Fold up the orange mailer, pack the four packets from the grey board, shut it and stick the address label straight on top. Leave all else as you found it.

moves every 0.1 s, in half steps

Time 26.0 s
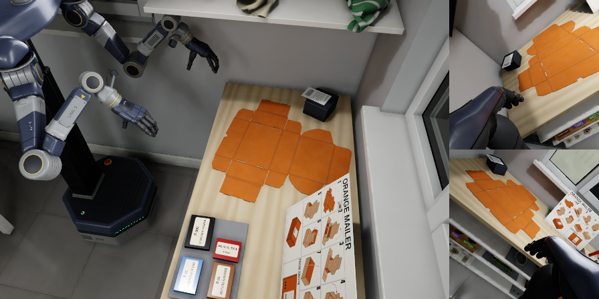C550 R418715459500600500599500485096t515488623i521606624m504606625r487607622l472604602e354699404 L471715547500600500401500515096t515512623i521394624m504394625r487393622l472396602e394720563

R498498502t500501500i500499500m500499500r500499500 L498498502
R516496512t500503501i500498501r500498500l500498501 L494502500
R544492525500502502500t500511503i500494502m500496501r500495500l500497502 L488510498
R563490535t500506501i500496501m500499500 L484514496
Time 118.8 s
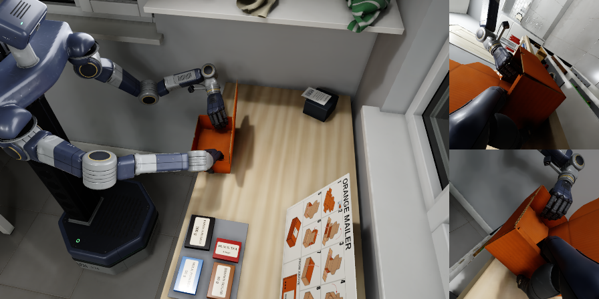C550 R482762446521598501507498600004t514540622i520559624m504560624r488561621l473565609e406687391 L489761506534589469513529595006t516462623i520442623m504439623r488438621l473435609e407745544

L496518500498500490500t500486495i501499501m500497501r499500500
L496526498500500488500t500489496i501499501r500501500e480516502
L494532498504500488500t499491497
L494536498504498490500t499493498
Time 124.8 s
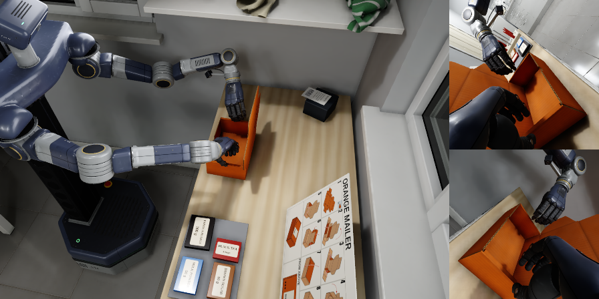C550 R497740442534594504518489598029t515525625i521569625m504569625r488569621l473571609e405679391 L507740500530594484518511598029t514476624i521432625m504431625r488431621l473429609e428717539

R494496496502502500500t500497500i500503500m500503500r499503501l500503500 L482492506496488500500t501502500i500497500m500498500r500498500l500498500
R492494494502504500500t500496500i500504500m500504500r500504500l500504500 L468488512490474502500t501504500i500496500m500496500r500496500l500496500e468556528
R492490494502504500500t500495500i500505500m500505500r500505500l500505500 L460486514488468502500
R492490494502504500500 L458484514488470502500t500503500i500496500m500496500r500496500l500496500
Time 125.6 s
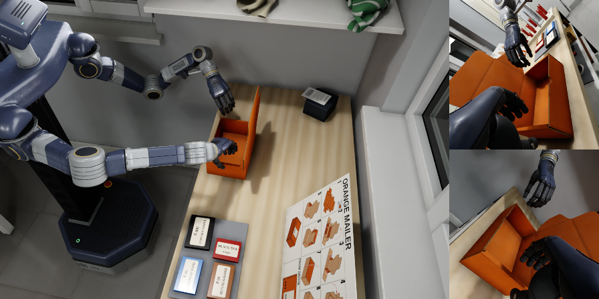C550 R495737439535594505524486596048t515515625i521578625m504578625r487579622l472581609e402677386 L492734505534592483475526593043t515482624i521424625m504424626r487423621l472421609e413739546

R490492492502504500500t500495500i500506500m500505500r500505500l500505500 L460484514488470502500t500504500i500497500m500497500r500497500l500497500
R490492494504504500500i500503500m500503500r500503500l500503500 L460486514490470502500t500504500i500497500m500497500r500497500l500497500
R492492494504504500500t500494500i500506500m500506500r500506500l500505500 L460486512490470504500t500503500i500497500m500497500r500497500l500497500
R494492492502504500500t500497500i499503500m500503500r500503500l500503500 L462486514488468504500t500503500i500497500m500497500r500497500l500497500
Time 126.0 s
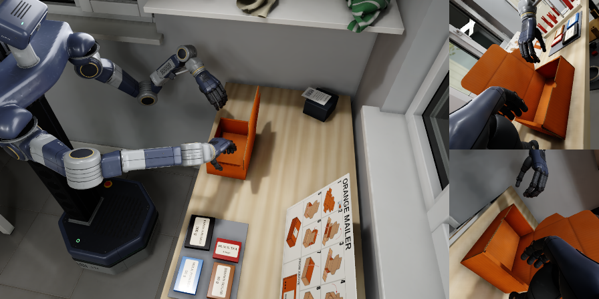C550 R493736438535594506527484595058t515510625i521584625m504584625r487584622l472586609e401675383 L484731509536592484453533582051t515486624i521420625m504420626r487420621l472418609e404747545

R492492494502504500500t500494500i499506500m500506500r500506500l501503500 L462486514488468504500t500503500i500497500m500497500r500496500l500497500
R492492494502504500500t501496500i500503500m500503500r500503500l500503500 L460486514490470504500t500503500i500497500m500497500l500497500
R492492492502504500500t501493500i500506500m500506500r500506500l501503499 L460486514490470502500t500504500i500496500m500496500r500496500l501499500
R492492492502504500500t500496500i500503500l500503499 L462486514490470502500l500497500
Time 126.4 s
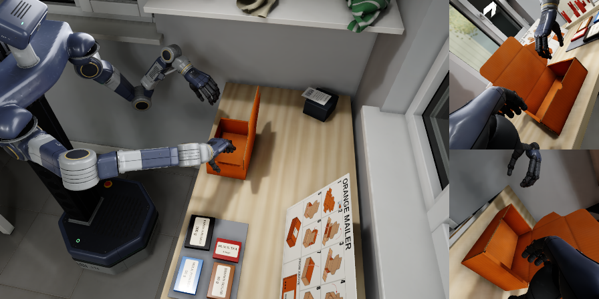C550 R492734436535594506530483594070t515504625i521589625m504589625r487589622l473590609e399674381 L475728512539591485434539564059t515490624i521416625m504416626r487416621l473414609e397753543

R492492492502504500500t500494500i500506500m500506500r500506500l500505498 L462484514490470504500t500504500i500496500m500496500r500496500l500496500
R490492492502504500500 L460484514488468504500t500503500m500497500
R486488482504508500500t500495500i500505500m500505500r500505500l499507497 L460486512488468504500t500504500i500496500m500496500r500496500l501499500
R482486476506510500500l499505498 L464486510490472504500l501500500
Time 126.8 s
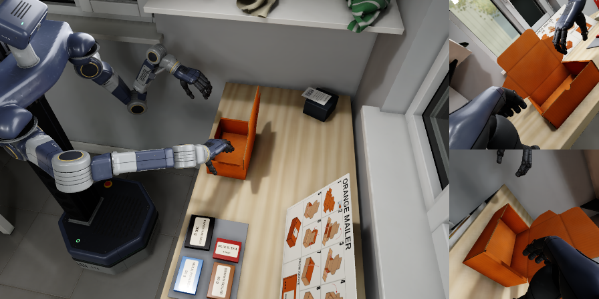C550 R490732433535593506535481592081t515499625i521595625m504595625r487595622l473594608e396672378 L467725515540591486420542543067t515494624i521412625m504412626r487412621l473411609e392756540

R486490484504508500500e486504480 L478492506496484502500l500499500
R494496496e498522488 L492496502l500499500
Re502534490 L498500502500500500500l500499500
Re504536492 Lt500501500l500499500
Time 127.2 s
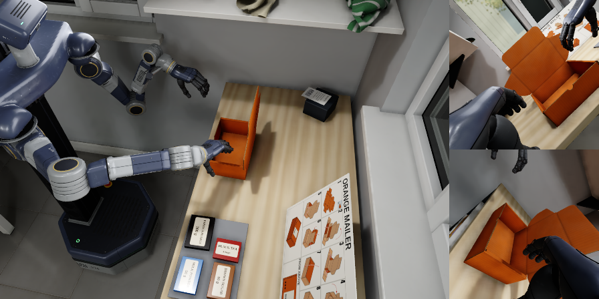C550 R489731432535593507537480591083t515497625i521596625m504596625r487596622l472597606e394675374 L466724516540591487418542538069t515495624i521411625m504411626r487410621l473409609e390757540

R486492478506508502500e482526474 L488496504498492500500t500502500i500498500m500498500r500498500l500498499
R466478448512522504500e454504452 L472488508492478502500
R453470430516530504500e437484443 L470488508492480502500
R451468426518530504500
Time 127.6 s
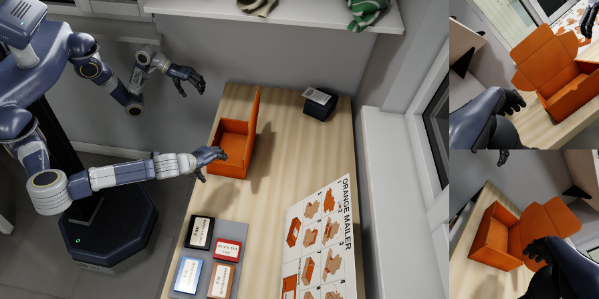C550 R482727420534594510552473581083t515497625i521596625m504596625r487596622l472597606e384676365 L461723517541590487414543527072t515497624i521409625m504409626r487409621l473411609e389758539

R464480448514522504500 L496498502500498500500
R486492480
hold
hold
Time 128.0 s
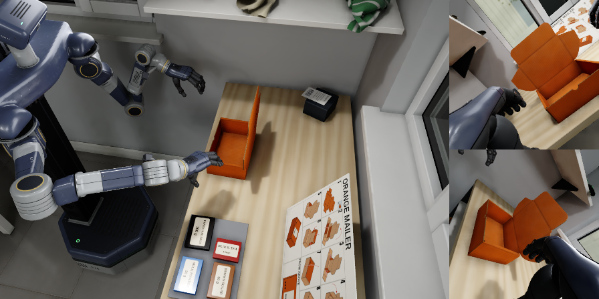C550 R479725416533594512558470576083t515497625i521596625m504596625r487596622l472597606e377674360 L461723517541591488413543526072t515497624i521409625m504409626r487409621l473411609e389758539

L498500500
R498496502
R502492506504500496500
R512482512508502492500
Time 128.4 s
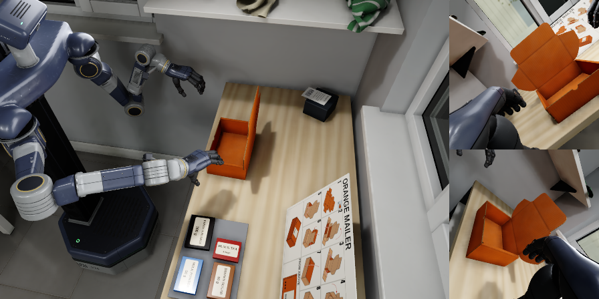C550 R480724416535593514558467575083t515497625i521596625m504596625r487596622l472597606e377674360 L461723517541590488413543526072t515497624i521409625m504409626r487409621l473411609e389758539

R520472518514502488500e506510502
R528458524520502482500e512514504
R536448524522506478500e510522502
R542438520526510474500e512530502
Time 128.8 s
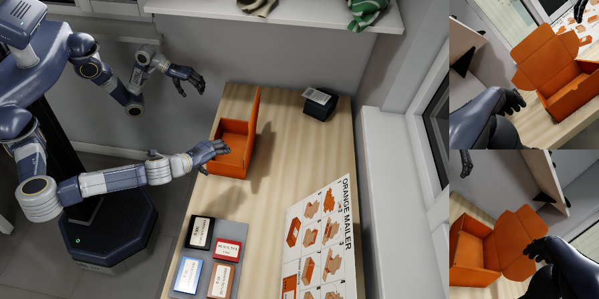C550 R488714422548584526554448566083t515497625i521596625m504596625r487596622l472597606e379677361 L461723517541590488413543526072t515497624i521409625m504409626r487409621l473411609e389758539

R548430512532514472500e512536502
R552426498534520472500e514536504
R554426482536526472500e512542504
R554434466536532476500e514548506
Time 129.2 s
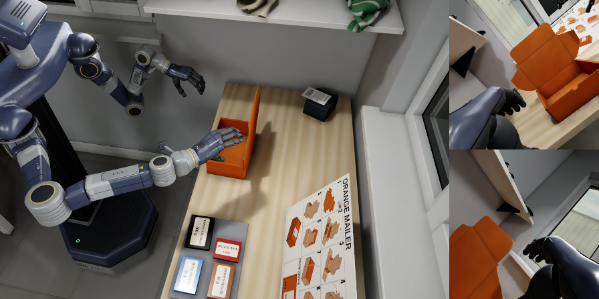C550 R501697420569563535550423540083t515498625i521596625m504596625r487596622l472597606e382684361 L461723517541590488413543526072t515497624i521409625m504409626r487409621l473411609e389758539

R554448448536538484500e516548508
R551468434538542492500e516554512
R545494422536544502500
R537522420536542514500e514558516
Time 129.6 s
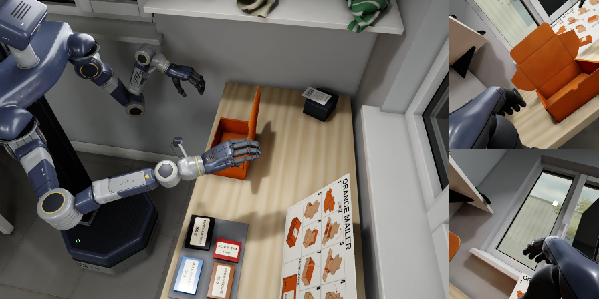C550 R513692404580553527555417500083t515498625i521596625m504596625r487596622l472597606e384695363 L461723517541591488413543526072t515497624i521409625m504409626r487409621l473411609e389758539

R525546408530542522500e508554514
R503564362510548530500e490542500
R476570322494548538500e474530486
R450578318490542546500e468522482
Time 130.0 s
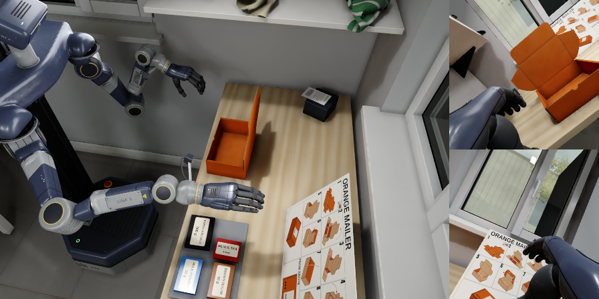C550 R511707371570572504570434472083t515498625i521596625m504596625r487596622l472597606e382704363 L461723517541590488413543526072t515497624i521409625m504409626r487409621l473411609e389758539

R429584343492530550500e468518482
R417584373496518552500e468518484
R411580403502508550500e472520488
R405568421502500548500e470514488
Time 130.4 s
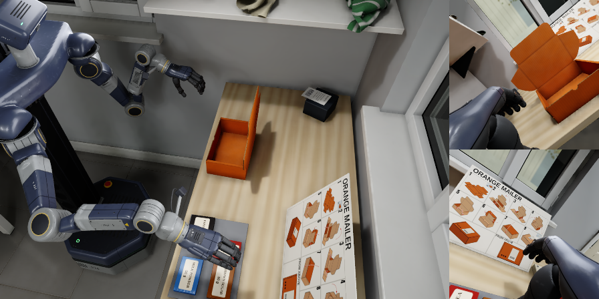C550 R491727344537593496586464464083t515498625i521596625m504596625r487596622l472597606e374709359 L461723517541590488413543526072t515497624i521409625m504409626r487409621l473411609e389758539

R401552427498494542500e468504484
R403538433498490536500e468504486
R409528445500486532500e472504490
R416522459500486526500e476504490
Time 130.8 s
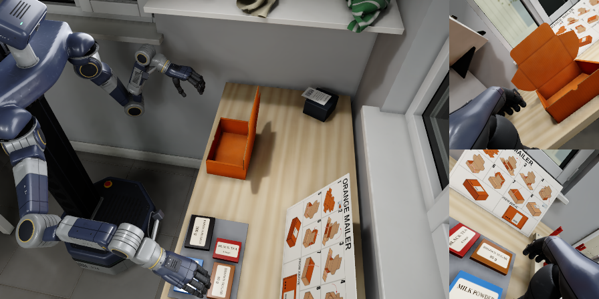C550 R469736330512599498595488472083t515498625i521596625m504596625r487596622l472597606e366710355 L461723517541590488413543526072t515497624i521409625m504409626r487409621l473411609e389758539

R428516469502486520500
R442512479502486516500
R454506486502490512500
R468502492502494508500
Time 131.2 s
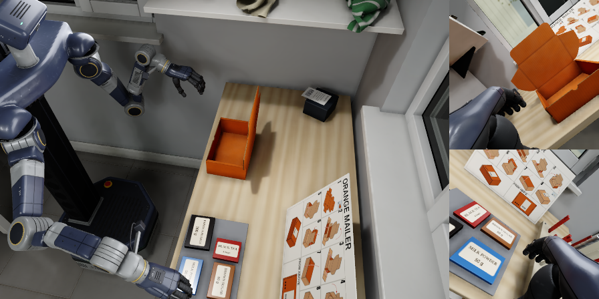C550 R457739325501600500598499481083t515498625i521596625m504596625r487596622l472597606e361711354 L461723517541590488413543526072t515497624i521409625m504409626r487409621l473411609e389758539

R482500496500496504500
R492498500500498502500
R498498502
hold
hold
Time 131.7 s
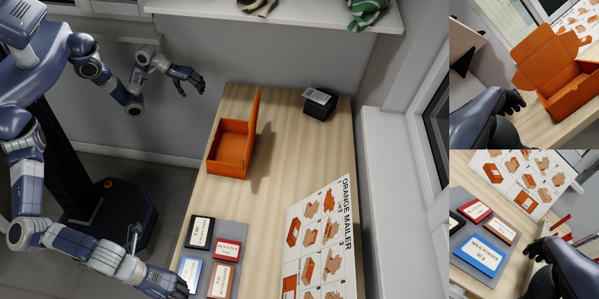C550 R456739325500600500598500482083t515498625i521596625m504596625r487596622l472597606e360711353 L461723517541590488413543526072t515497624i521409625m504409626r487409621l473411609e389758539

B501501500
B507504500
B518511499
B530519498
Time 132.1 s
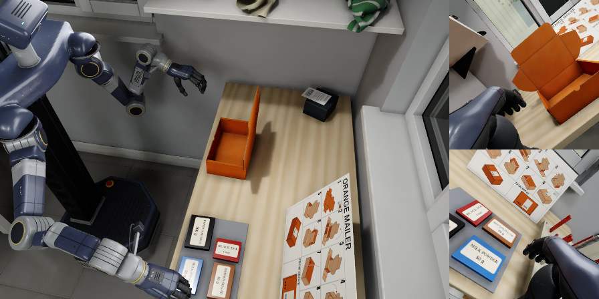C550 R458739326501600500598499482083t515498625i521596625m504596625r487596622l472597606e364711355 L464722518541590488414543526072t515497624i521409625m504409626r487409621l473411609e393758540

B540526498
B546529498
B547530497
B543528497
